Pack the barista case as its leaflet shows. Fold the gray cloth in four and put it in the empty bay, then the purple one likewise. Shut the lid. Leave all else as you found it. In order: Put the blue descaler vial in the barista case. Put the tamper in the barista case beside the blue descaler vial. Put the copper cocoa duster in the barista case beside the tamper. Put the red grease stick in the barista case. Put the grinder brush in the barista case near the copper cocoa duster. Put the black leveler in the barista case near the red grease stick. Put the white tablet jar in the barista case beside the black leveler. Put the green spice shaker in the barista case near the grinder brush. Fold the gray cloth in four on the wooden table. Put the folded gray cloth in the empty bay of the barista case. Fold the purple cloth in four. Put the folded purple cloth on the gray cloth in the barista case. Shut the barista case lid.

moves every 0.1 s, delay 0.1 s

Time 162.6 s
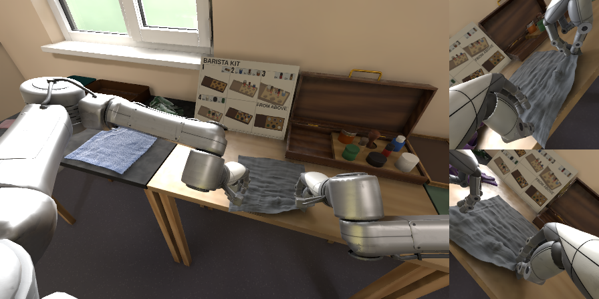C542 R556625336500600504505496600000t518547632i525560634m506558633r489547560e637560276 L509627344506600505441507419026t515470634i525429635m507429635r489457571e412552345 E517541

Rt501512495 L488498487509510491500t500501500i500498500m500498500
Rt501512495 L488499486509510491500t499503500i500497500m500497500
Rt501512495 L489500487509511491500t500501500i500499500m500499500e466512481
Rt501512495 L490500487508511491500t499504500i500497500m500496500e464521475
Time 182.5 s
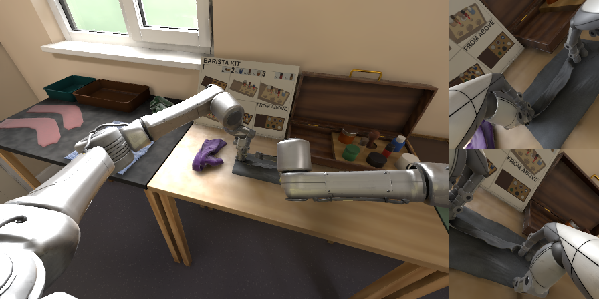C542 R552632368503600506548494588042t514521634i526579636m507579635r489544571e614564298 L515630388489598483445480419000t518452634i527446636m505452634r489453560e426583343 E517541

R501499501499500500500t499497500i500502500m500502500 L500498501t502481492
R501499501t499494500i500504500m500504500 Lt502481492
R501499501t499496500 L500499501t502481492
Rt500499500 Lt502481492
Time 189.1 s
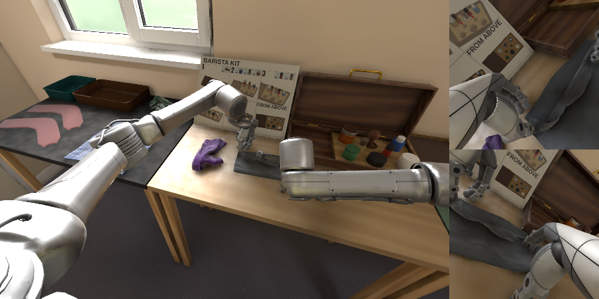C542 R552632366502600502548497588096t510495634i526607635m506607635r489544571e615563297 L518629401489598483445480419026t515470634i526428635m507429635r489457571e434581345 E517541

R500497500 L496478506
R501494501e500494501 L495475507
R501491502500499500500 L495475507
R501491502500498500500 L496479505
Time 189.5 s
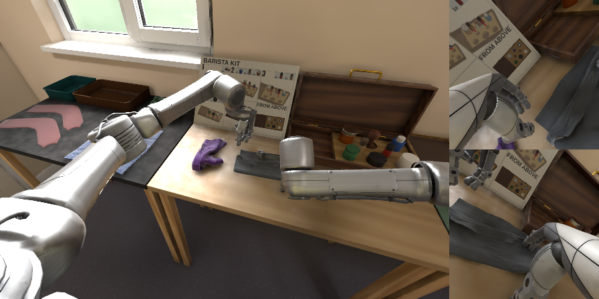C542 R553631366501600502548497588096t510495634i526607635m506607635r489544571e615562297 L516621404489598483445480419026t515470634i526428635m507429635r489457571e434576346 E517541

R501490501500496500500 L497485503
R500490499500494500500 L499489501
R500490498500492500500 L499494500
R500490498500490500500
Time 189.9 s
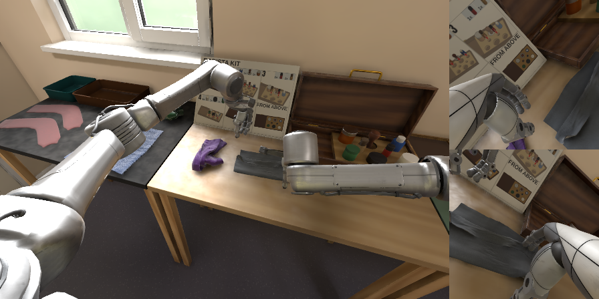C542 R553627367501600502543497590096t510495634i526607635m506607635r489544571e617559297 L515615406489598483445480419026t515470634i526428635m507429635r489457571e434572347 E517541

R500490498499490501500
R500489498499490501500
R500489498500490500500
R500489498500491500500e505489497
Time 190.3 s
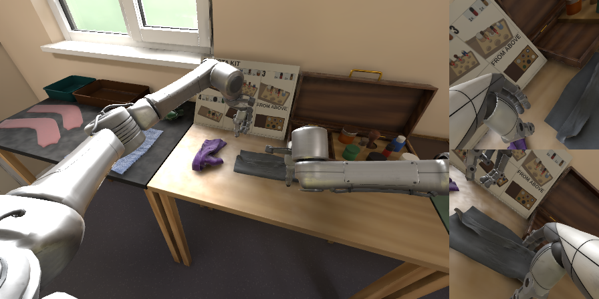C542 R553623367501600501529498596096t510495634i526607635m506607635r489544571e620556294 L515614406489598483445480419026t515470634i526428635m507429635r489457571e434572348 E517541

R500489498499491500500
R500489498499490500500
R500489499500490501500
R500490498499491501500
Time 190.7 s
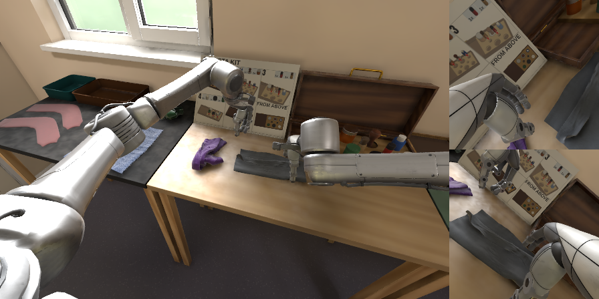C542 R553618366501600501515499599096t510495634i526607635m506607635r489544571e623550292 L515613406489598483445480419026t515470634i526428635m507429635r489457571e434572348 E517541

R500490498499492500500
R499491498500492500500
R499494498500494500500
R500496499500497500500
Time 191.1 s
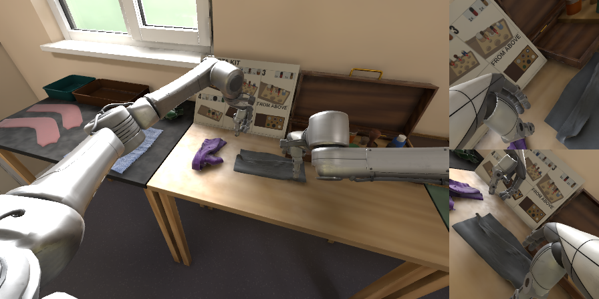C542 R552614366500600500503500600096t510495634i526607635m506607635r489544571e625547290 L515613406489598483445480419026t515470634i526428635m507429635r489457571e434572348 E517541

hold
hold
Ri500499500
R501500499t500503500i500497500m500497500 L500500497501499500500
R501502500501501500500t500504501i500497501m500498500r500500499 L500500495t500499500i500501500
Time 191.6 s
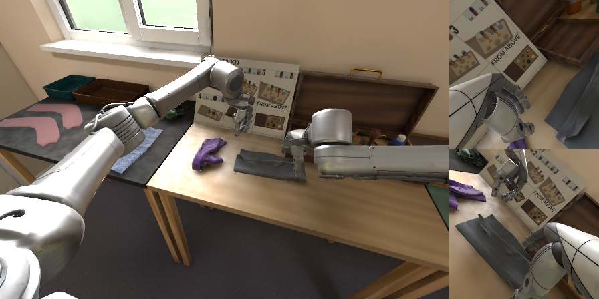C542 R552613366500600500500500600096t510495634i526607635m506607635r489544571e625546290 L515613406489598483445480419026t515470634i526428635m507429635r489457571e434572348 E517541

R501503501501502500500t500500499i500498500r500499500 L499501491502498499500
R501503501501502500500t500502500i500496500m500497500r500500501 L499502489503498498500m500501500
R501502501501502500500t500502500m500495500r500500501 L498503487504498498500
R501502501t501506500i500496500m500494500 L498502487504497498500t500499500i500501500
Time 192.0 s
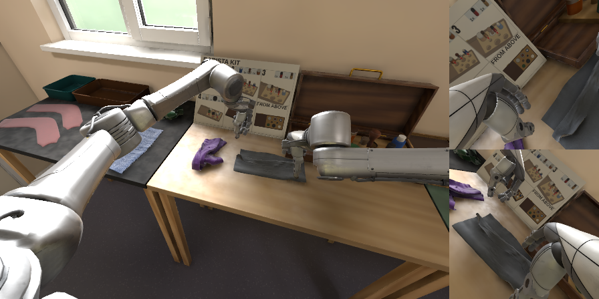C542 R553615367500600501502499600089t510498634i525602636m506604635r489543571e625548290 L514614404491599486446483417024t515470634i526429635m507429635r489457571e431573347 E517541

R501503501501501500500t501508500i500495500m501495500 L499502487503497498500
R501503501501502500500t501508500m501495500 L500502487503498498500t500499500m500501500
R501503501501502500500t501503500i500496500m500495500 L499503487503498498500t500496499i500501500m500502499
R501503501501502500500t501503500i500495500m500495500 L498503487503497498500t500499500m500501500
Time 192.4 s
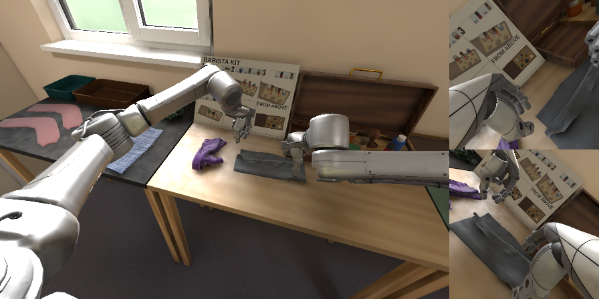C542 R553616368500600502504498600075t511506634i525597635m507597635r489543572e625550290 L514616399494599491449489415023t515469634i526430635m507430635r489457571e426575345 E517541

R501503501501502500500t501503500m500495500 L499502487504497498500t500497500m500502500
R501503501502502500500t501505500i500495500m500495500 L499502487504497498500t500493498i499503499m499504499r500499498
R501503501i500495500m500495500 L499503487503498498500t500499500i500501500m500501500r500499500
R501503501501502500500t501505500i500495500m500495500 L499503487503498499500r500500501
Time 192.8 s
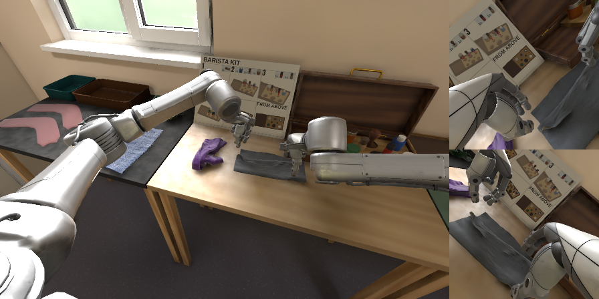C542 R554618369500600504507496600064t512510634i525591635m507591635r489543572e625551291 L514617394497600497453496412016t516464634i525432635m507433635r489457571e422577344 E517541

R501503501i500495500m500495500 L499503487503498499500t499501500m500500501r500501501
R501503501501502500500t501505500i500495500m500495500 L499503487503497498500t500494499i500502500m500503499r500500498
R501503501i500495500m500495500 L498502487504497498500t500501500i500499500m500501500r500500499
R501502501501502500500t501505500i500495500m500495500 L498502487504497498500i500501500r500500501e495510495
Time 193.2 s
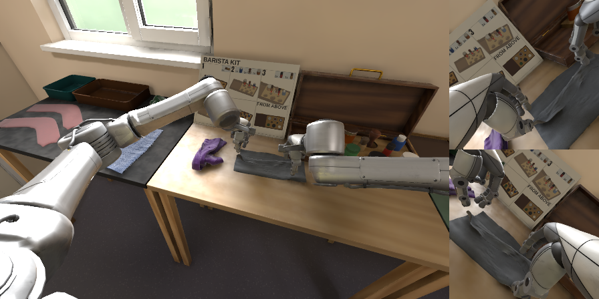C542 R554620370500600505510495599053t513516634i525585636m507584635r489543572e624553291 L514619389500600501456501410014t516463633i526432635m507434635r489457571e418579342 E517541

R501502501t501507500i500495500m500495500 L499503487503498498500
R501503501502502499500t501505500i500495500m500495500 L499503487503498498500t500501501
R501503501t501504500i500495500m500495500 L499503488504497499500t500499500m500501500
R501503501501502500500t501505500i500495500m500495500 L499504488504497499500t500493498i499503499m500504498r500500498
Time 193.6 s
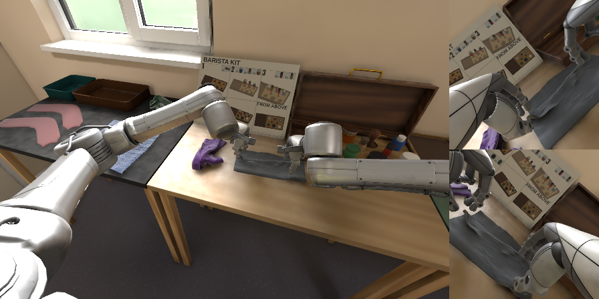C542 R555621371501600506512493599039t514523634i525578636m507578635r489543572e624555291 L513620384503600507459507409016t516466634i526433635m507434635r489457572e416583340 E517541

R501503501501502500500i500495500m500495500 L500504489503498499500t500499500i500499500m500501500r500500499
R501503501t501505500i500495500m500495500 L499505490502498499500t500495499i500502500m500502500
R501503500501501500500t501504500i500495500m500495500 L499505493502499499500t501489497i499505499m499504499r500499497
R501504500501502500500t501504500i500494500m500495500 L500506496t500502501i500500501m500498501r500500501
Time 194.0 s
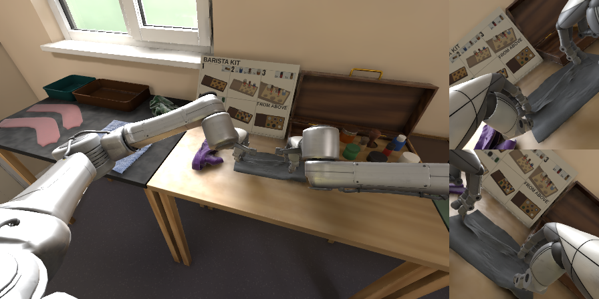C542 R555623372501600508514492599028t515528634i525572636m507571635r489543572e623557292 L513622380504599512463512408011t517462634i525434635m507436635r489457570e414585339 E517541

R501505500t501504500m500496500 L501506498i501498501m500497501
R501506501t501504500 L500507498500499500500i501498501
R501508500t501504500 L500508499
R500509499t500503499i500498499m500498499r500500499e498505501 L500508500
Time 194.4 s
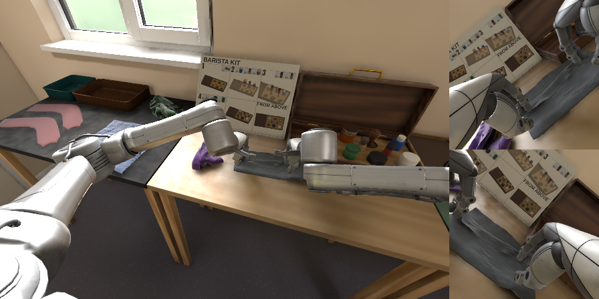C542 R556625372502600508516491598017t516533634i525566636m507566635r489543572e623559292 L513625379505599513463514408012t516463634i526435636m507435635r489457571e414587338 E517541

R500510499t501509498i499495499m500495498r500500497e498505501 L500508500t500501500
R500509499t500499500i501500500m500499500r500500499e498506501 L500508500
R500508499t500504499i500498499m500498499 L501507500
R499506499t499497501i500503500m500503501r500500502 L501505500
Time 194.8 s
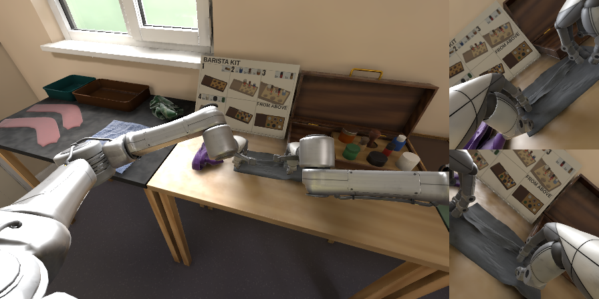C542 R556629372502600508516491598008t517539633i525563635m507563634r489543570e622561292 L513629380505599513464513408013t516464634i526435636m507435635r489457571e414589337 E517541

R499503497i500502501r500500501
R499500494
R499500493
R499500493t499497501
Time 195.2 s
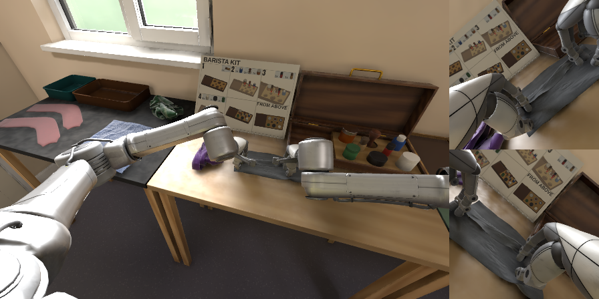C542 R555631372502600509516491598011t516538633i526565636m507565635r489543571e622562292 L513630380505599513464514408013t516464634i526435636m507435635r489457571e414589337 E517541

R498500492
R498500491
R498500492t499497501
R498500492
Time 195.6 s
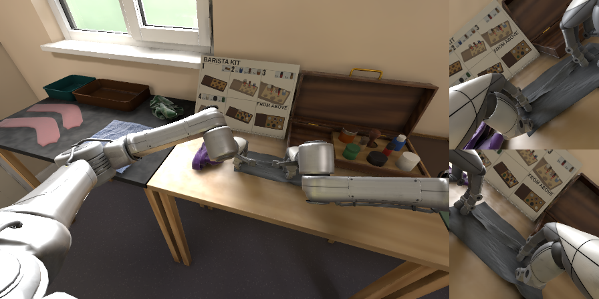C542 R555631369502600509516491598012t516537634i526565636m507565635r489543571e623563291 L513630380505599513464513408013t516464634i526435636m507435635r489457571e414589337 E517541

R499501492t499497501 Lt500501500
R499501492
R499501492t499496501
R499500493
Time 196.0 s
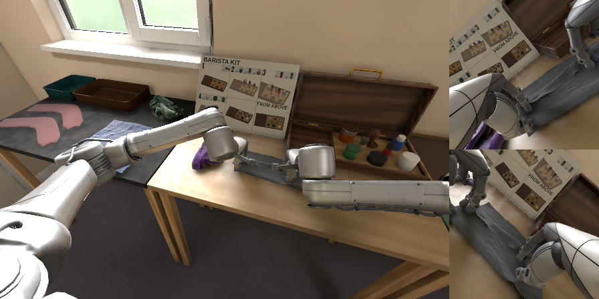C542 R554631366502600509516491598012t516537634i526565636m507565635r489543571e624563290 L513630380505599513464514408013t516464634i526435636m507435635r489457571e414589337 E517541

Rt499495501
R500501498t499495501 Lt500501501
hold
hold
R501500500502502500500t499494501i500501500m500501500 L500501501499503500500t500503500i500499500m500499500
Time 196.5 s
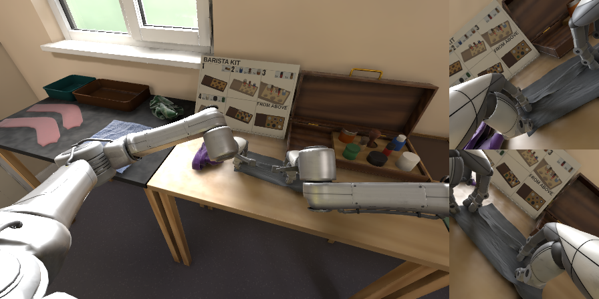C542 R554631364502600509516491598013t516536634i526565636m507565635r489543571e624564290 L513630380505599513464514408013t516464634i526435636m507435635r489457571e414589337 E517541

R501500501503503500500 L501501502498505500500
R501501501502503500500t499491501i500504500m500504500e496502503 L502501502498506501500t499506500i500496500m500496500
R501501501500503500500t499494501i500501500m500501500 L502500502499506501500t499503501i500499500m500499500
R501501502499503500500t499491500i500504500m500504500 L502500502499506500500t499506500i500496500m500496500
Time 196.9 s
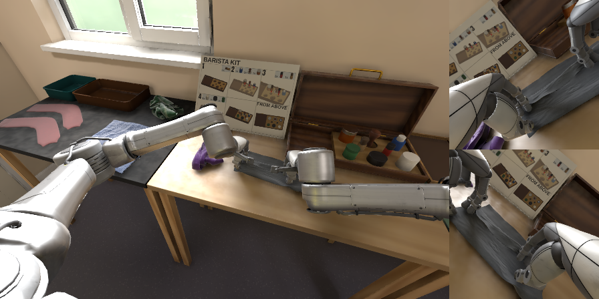C542 R554630365502599511519489597017t516533635i526567636m507567635r489543571e624564290 L514630381505599510458511410017t516466634i526433636m507433635r489457571e414588338 E517541

R501501502499503500500t499494500i500501500m500501500 L501501501499506500500t499504500i500499500m500498500
R502501502499503500500t499491500i500504500m500504500 L501501501499507501500t499507500i500495500m500495500
R502501501499503500500t499493500i500502500m500502500 L502500501499507501500t499504500i500498500m500499500
R501501501499503500500t499491500i500505500m500505500 L502500501499506500500t499507500i500496500m500496500
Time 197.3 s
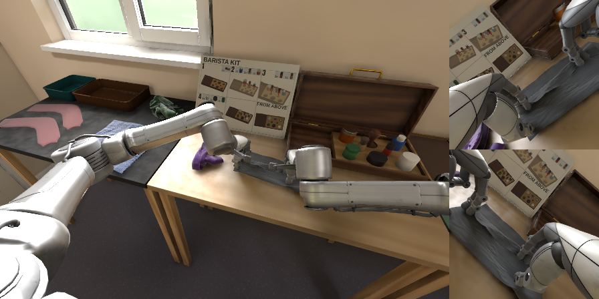C542 R554631366502600509524491597025t515529634i526570636m507570635r489543571e623564291 L515631382504600508450509414025t515470634i526430636m507429635r489457571e413586338 E517541

R501501501499503500500t499493500i500502500m500502500 L502500501500506500500t499505500i500499500m500499500
R502501501500503500500t498491500i500505500m500505500 L502500500500504500500t499507500i500496500m500495500
R502500501500503500500i500503500m500503500 L501500500500502500500t499505500i500498500m500498500
R502500502500503500500t499491500i500505499m500505500 L501500501499501500500t499508500i500495500m500495500
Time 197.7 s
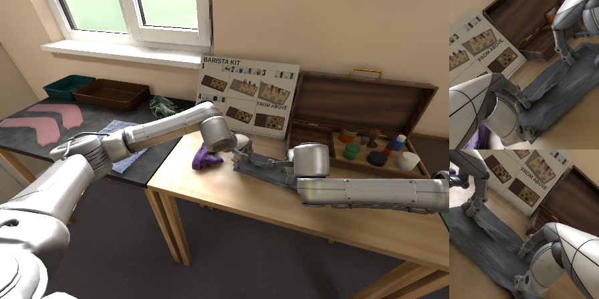C542 R555631367502600508528492596035t514524634i526574636m507575635r489543571e622564292 L515631382505600507443508418033t514475634i526426636m507426635r489457571e413585338 E517541

R502500502500503500500t499493501i500503500m500503500 L501500502t499506501i500497500m500498500
R502501501t499493501i500504500m500504500 L501500502t499508501i500493500m500495500
R501501501499500500500t499494500i500503500m500503500 L501500501500500501500t499506501m500498500
R501501501t499493500i500504500m500503500 L501501501t499508500i500490500m500495500
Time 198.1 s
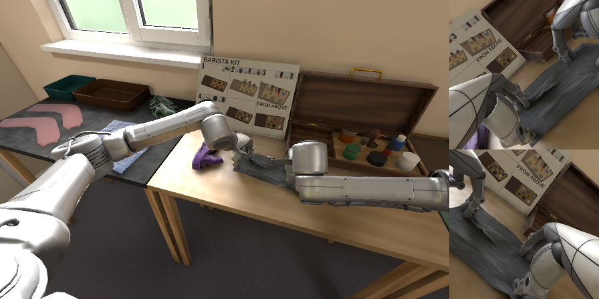C542 R555631368502600507531492595046t513518634i526580635m507580635r489543571e621564293 L516630383505600506443507418041t514480634i526423635m507421635r489457571e414585339 E517541

R502501501m500502500 L502501501t499504500i500496500m500499500
R502501501t499494500i500503500m500503500 L502501501t499507499i500496500m500496500
R501501501i500503500m500503500 L501501501t499505499i500499500
R501501501t499495500i500503500m500504500 L501501501500500500500t499506499i500498500m500495500
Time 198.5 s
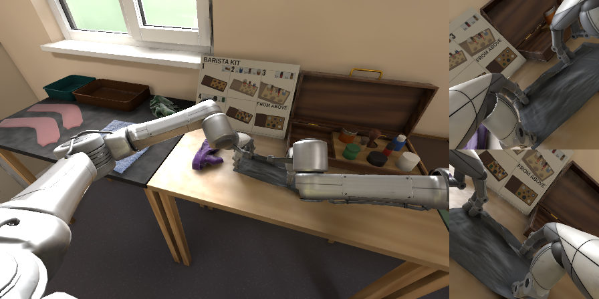C542 R556631369502600506531494595054t512513634i526584635m507583635r489543571e621564293 L517631384504600505443506418053t513485634i526415635m507417636r489457571e415585339 E517541

R501501501500500500500i500503500 L501500501t499505500
R502501501t499495500i500503500m500503500 L501500501t499506500i500497500m500496500
R502501501i500503500m500503500 L501500501500501500500
R501501501t499496500i500504500m500504500 L501500501t499506500i500496500m500497500
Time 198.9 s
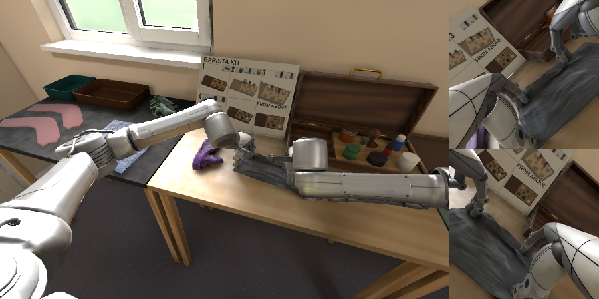C542 R556631369501600506531494595062t512510634i526588635m507588635r489543571e620564293 L517631384503600505443506418061t512489633i526413635m507412636r489457571e416585340 E517541

R501501501 L501500502500500500500t499504500i500498500
R501501501499500500500t499496500i500503500m500503500 Lt499506500i500496500m500496500
R502501502i500503500m500503500 L501500501t499504500i500498500m500498500
R502500502t499496500i500504500m500504500 L501500502t499506500i500496500m500496500
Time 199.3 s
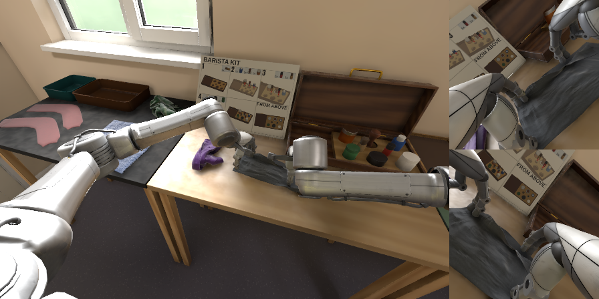C542 R556631370501600505532495595069t511507634i526592635m507592635r489543571e620564294 L518631385503600504442505418068t512493633i526409635m507409636r489457571e417584340 E517541

R502500501 L501500502t499504500i500498500m500498500
R501500501t499496500i500503500m500503500 L501500501500500500500t499506500i500496500m500496500
R501500501i500503500m500503500 L501500501t499503500
R501500501t499496499i500503500m500504500 L501500501t499505500i500496500m500496500
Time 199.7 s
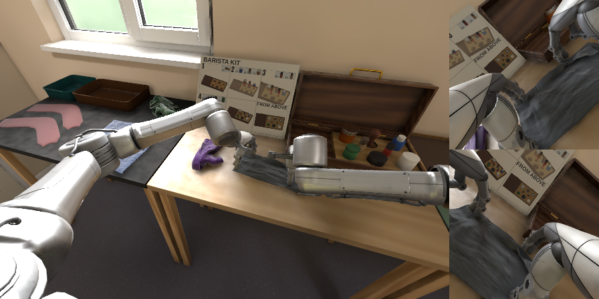C542 R556631371501600504532495595077t511503634i526596635m507596635r489543571e620564294 L518631386503600504443505418076t511497633i526405635m507405636r489457571e418584340 E517541

R501500501i500503500 L501500501
R501500502t499496499i500503500m500503500 L502500501t499504500i500496500m500496500e504503500
R501500502i500503500 L502500501e505504500
R501499501t499497500i500503500m500503500 L501500501t499504500i500496500m500496500e504503500
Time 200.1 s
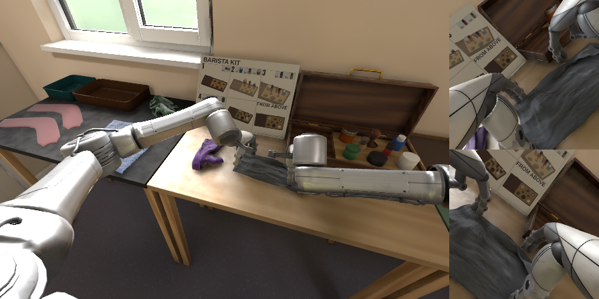C542 R557631372501600504532495595085t510499633i526600636m507600635r489543571e620564294 L519631387503600504443505418085t510502634i526401636m507401636r489457571e418584340 E517541

R501499501500499500500t500499501 L501500501500500500500i500497500m500497500e504502500
R501499502t500497500i500503500m500504500 L501500501t499504500i500497500m500496500
R501500502500500500500t500499500m500502500 L501500501t500503499i500496500m500496500
R501500501t500497500i500504500m500504500 L501500501t500503499
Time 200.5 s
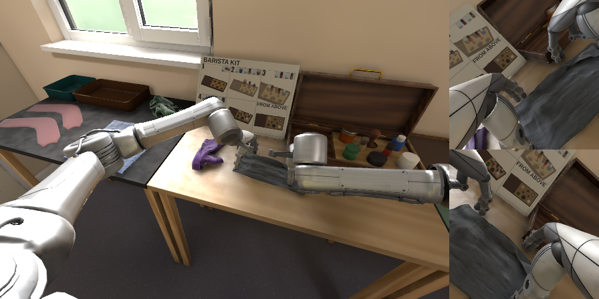C542 R557631373501600504531496595092t510495633i526603636m507603635r489543571e619564294 L519631388503600503443504418093t509506634i526396636m507396636r489457571e419585340 E517541

R501499501
L501499500
Rt500500501 Lt500499500
Rt500501501m499501500
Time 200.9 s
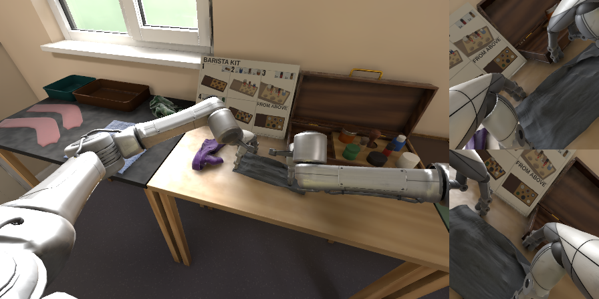C542 R557631374501600504531496595098t509493633i526607636m507606635r489543571e619564294 L520631388503600503443504418099t509508633i526393636m507393636r489457571e420585341 E517541

Lt500498501
Rt500502500m499502500 Lt500498501
Rt500500499i500499500m500499500 Lt500497501
R500497499t501503500i500498500
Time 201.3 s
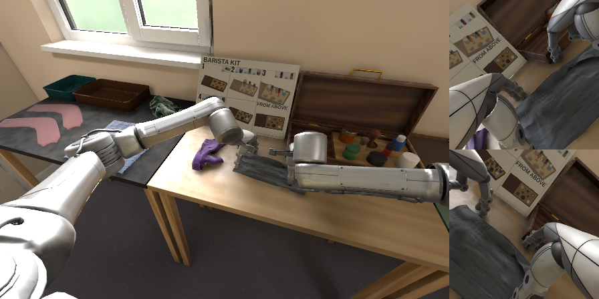C542 R557631374501600504531496595097t509493634i526607636m506607636r489543571e619563294 L520631388503600503443504418098t509507633i526393636m507393636r489457571e420585341 E517541

R500494499t500504501m500498500 Lt500497501
R500490499t500511502i499494501m500494500r500500497e500491502
R500489499t500502500i500498500m500498500r499500500e500490502
R499489499t500500499i500497500m500496500r500500501e500493501 Lt501497500
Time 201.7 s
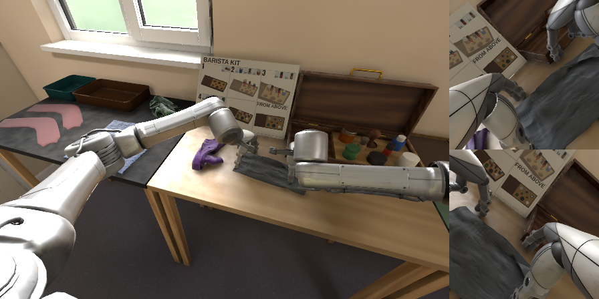C542 R558629374501600504531496595089t510499635i526604636m506604636r489543571e619561294 L520631388503600503442504418097t509506634i526393636m507393636r489457571e420585341 E517541

R500490499t500499499i500498500m500496500
R500492499t500502500i500497500 Lt500497500
R500494498500501500500t501503500i500497500m500497500
R500496498t501503500
